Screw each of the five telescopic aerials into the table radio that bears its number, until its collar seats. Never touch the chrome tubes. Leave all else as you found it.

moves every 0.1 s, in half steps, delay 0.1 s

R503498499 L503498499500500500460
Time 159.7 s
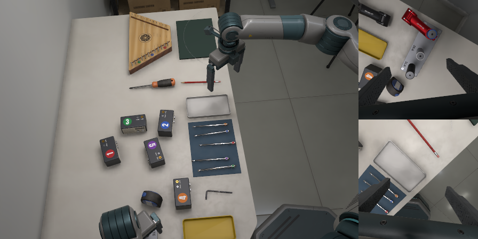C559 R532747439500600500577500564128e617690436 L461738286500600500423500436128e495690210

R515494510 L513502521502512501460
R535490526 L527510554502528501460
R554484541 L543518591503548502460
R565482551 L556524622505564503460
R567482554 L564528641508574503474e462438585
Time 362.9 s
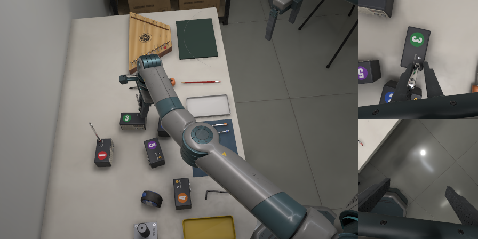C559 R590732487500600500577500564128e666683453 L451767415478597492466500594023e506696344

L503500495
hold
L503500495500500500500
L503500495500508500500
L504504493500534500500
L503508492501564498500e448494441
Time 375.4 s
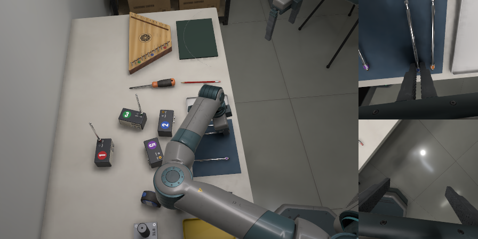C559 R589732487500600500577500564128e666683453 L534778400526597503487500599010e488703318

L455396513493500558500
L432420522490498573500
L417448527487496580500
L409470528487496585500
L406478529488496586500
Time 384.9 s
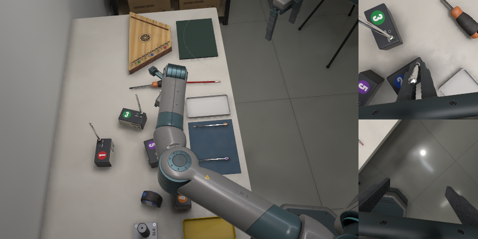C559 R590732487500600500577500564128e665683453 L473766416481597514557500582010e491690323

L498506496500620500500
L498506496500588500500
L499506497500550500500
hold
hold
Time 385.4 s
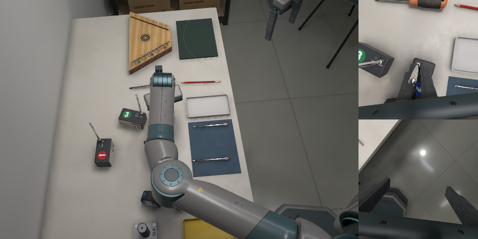C559 R590732487500600500577500564128e665683453 L473766416493597522595500532010e487693316

hold
L503506499
L503506499500500500513
hold
hold
hold
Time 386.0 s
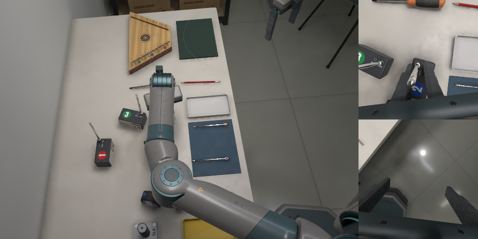C559 R590732487500600500577500564128e666683453 L473767416493597522595500530023e487694316

L501494498500484500500
L503492499500446500500
L504490501500410500500e518480534
L506492502500384500500
L505492503499370502500
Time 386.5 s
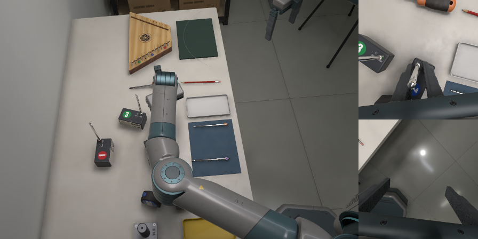C559 R589732487500600500577500564128e666683453 L473767416489597520586499551023e488693318

L505494503499360502500
L502498504499354502500e558496587
L501498503499348502500
L501496503501348503500
L501496503501356503500
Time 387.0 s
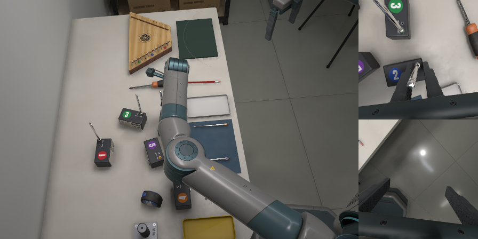C559 R589732487500600500577500564128e666683453 L473766417478597498494500600023e499690336

L502498501501372503500
L500498500499386502500
L501498498499418502500
hold
hold
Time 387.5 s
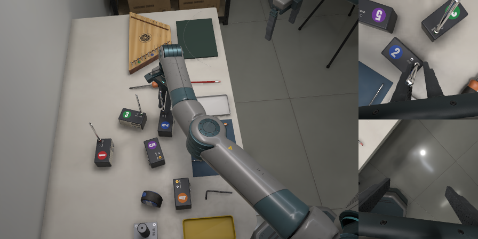C559 R590732487500600500577500564128e666683453 L473766419485597483426500567023e511695349

L502498494502496501477
hold
hold
L502498494500500500500
L502498494500502500500
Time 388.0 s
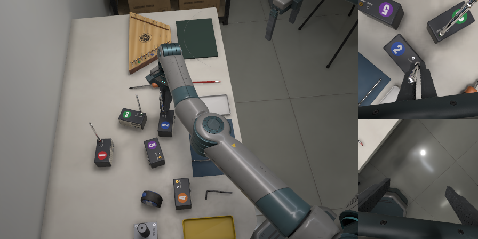C559 R590732487500600500577500564128e666683453 L473766419486597482421500561010e513695351

L502502494500524500500
Re491500499 L503506492500554500500e463490466
L503508492500588500500e443482441
L502508489501610498500
L502508489501626498500
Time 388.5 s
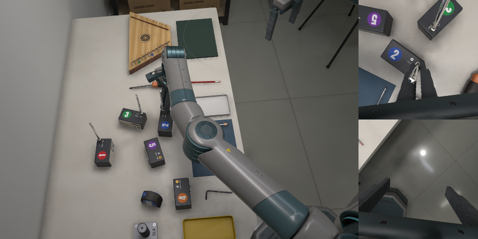C559 R590732487500600500577500564128e666683453 L473766418480597487444500583010e507693345

L501508491499632497500
L499508490498634499500e445496425
L498508492498636499500
L497508493500636500500
L497508493501636498500
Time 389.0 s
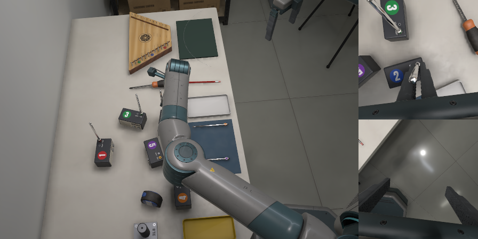C559 R590732487500600500577500564128e665683453 L474766417477597507533500595010e494690329

L496508495501634498500e469518446
L496508495501630498500
L498508496500602500500
L498508499500564500500
hold
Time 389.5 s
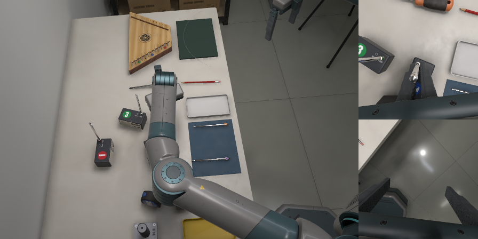C559 R589732486500600500577500564128e665683453 L473766416492597522594500534010e487693316

hold
hold
hold
L503508499500500500513
hold
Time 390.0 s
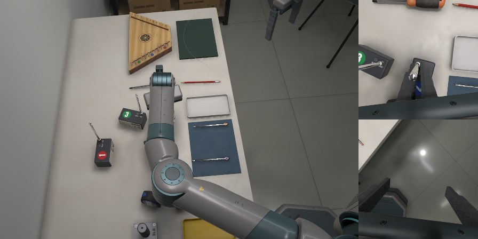C559 R590732487500600500577500564128e665683453 L473766416493597522595500530015e487693316

hold
hold
L502494497500492500500
R502496497 L502492497500458500500
L504490501500420500500
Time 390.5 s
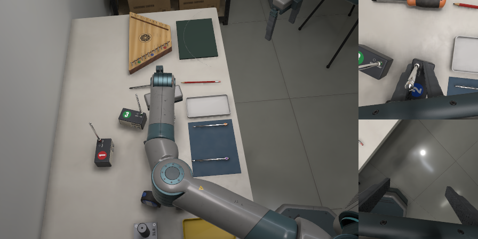C559 R590732487500600500577500564128e666683453 L473767416492597522593500536023e487693317

L505490503500392500500e523484544
L505492503500376500500e532484557
L503496502500366500500e542486571
L503498502499358502500
L502498504499352502500
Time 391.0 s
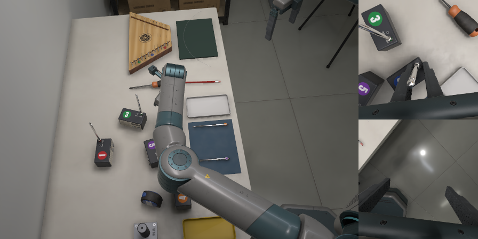C559 R590732487500600500577500564128e666683453 L473767417480597510543500590023e491690324

L501496506501348503500
L501498503501352503500
R501498496 L502498501499368502500e584524597
L501498498499382502500
L501496498499406502500
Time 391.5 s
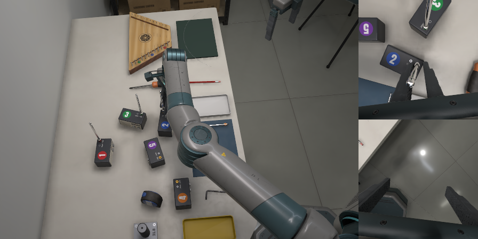C559 R590732487500600500577500564128e666683453 L473767418481597488446500584023e504692342

L501498498501438503500
hold
hold
L502498494500498500477
hold
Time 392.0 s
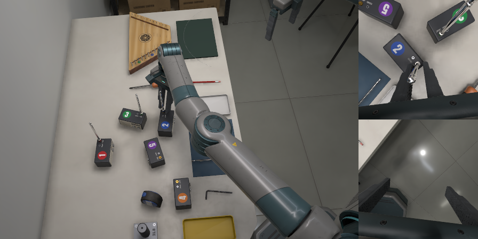C559 R590732487500600500577500564128e666683453 L473766419486597482421500561010e514695351

hold
hold
L502500494500512500500
L502504494500540500500
L503506492500570500500e452486453
L503506492500598500500
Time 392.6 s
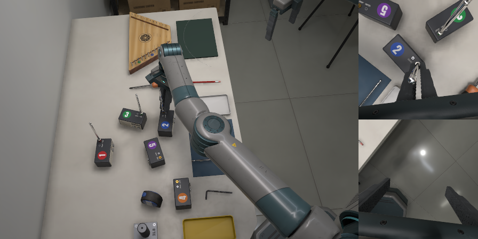C559 R590732487500600500577500564128e666683453 L473766419484597482425500566010e512695350

L501506491501618498500
L501506491501628498500
L501506491501634498500e435496421
L499506490501636498500e441500422
L498506492501638498500e449502425
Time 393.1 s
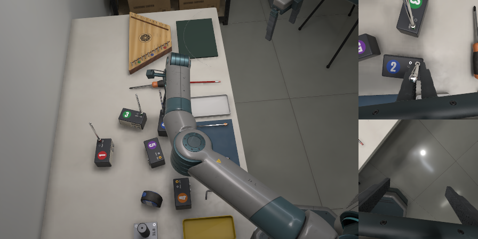C559 R590732487500600500577500564128e666683453 L474766417476597501504500600010e495690331

L497508493501638498500
L497508493500636500500
L496508495500632500500
L495506497500620500500
L497506498500584500500
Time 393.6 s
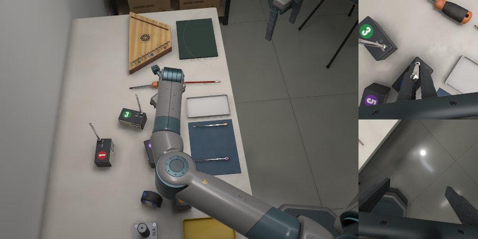C559 R590732486500600500577500564128e666683453 L473766416485597518578500563010e489691319

L498506499500546500500
hold
hold
hold
L503506499500500500513
